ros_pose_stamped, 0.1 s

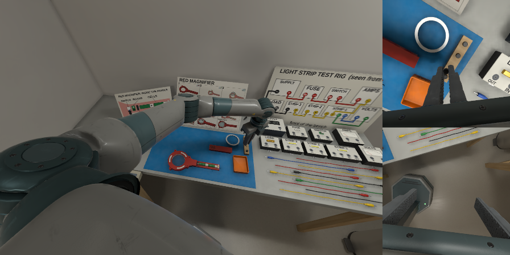R 450 -428 430, 0 0 -100, 0 -100 0, 128. L 682 38 65, 1 0 -100, 87 -49 0, 11. Base. Head 33 50. Camera 121 39 756, 54 35 -77, 55 -84 0
right_pose: {position: {x: 0.4497, y: -0.4280, z: 0.4297}, orientation: {x: -1.000, y: 0.000, z: 0.001, w: 0.002}}
right_gripper: {position: 0.1280}
left_pose: {position: {x: 0.6821, y: 0.0382, z: 0.0652}, orientation: {x: 0.864, y: 0.503, z: 0.003, w: 0.000}}
left_gripper: {position: 0.0106}
base: {forward: 0.0000, left: 0.0000, turn_left: 0.000}
head: {pan: 0.580, tilt: 0.872}

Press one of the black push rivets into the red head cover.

right_pose: {position: {x: 0.4494, y: -0.4275, z: 0.4300}, orientation: {x: -1.000, y: 0.000, z: 0.001, w: 0.001}}
left_pose: {position: {x: 0.6368, y: 0.0845, z: 0.0722}, orientation: {x: 0.864, y: 0.503, z: 0.000, w: 0.000}}
left_gripper: {position: 0.0063}
head: {pan: 0.578, tilt: 0.872}
